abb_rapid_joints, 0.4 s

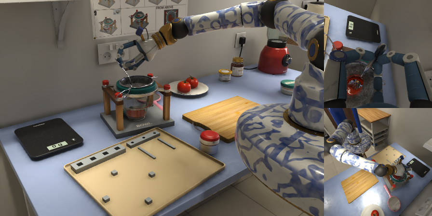R joints 43 82 74 79 -18 34 17, 698 141 227, 35 81 -47, 92 -39 0, 7, tips 0 -16 132, 4 6 132, -10 6 130. Torso joints 580. Base. Camera -169 693 526, 69 -60 -42, -65 -76 1
MoveAbsJ [43.5,81.9,73.9,79.2,-18.3,34.3,17.2], vmax, fine, tool0;
g_MoveTo 7.0;
Set_thumb [0.0,-15.9,132.4];
Set_index [3.9,5.6,131.6];
Set_middle [-10.2,6.0,130.3];
Set_torso [579.9];
Set_base [0.0,0.0,0.0];

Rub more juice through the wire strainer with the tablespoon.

MoveAbsJ [42.1,82.9,74.4,78.1,-19.9,34.1,18.3], vmax, fine, tool0;
g_MoveTo 0.0;
Set_thumb [0.0,-12.2,130.4];
Set_index [1.0,1.2,128.7];
Set_middle [-9.1,5.2,129.3];
Set_base [0.1,0.2,0.0];
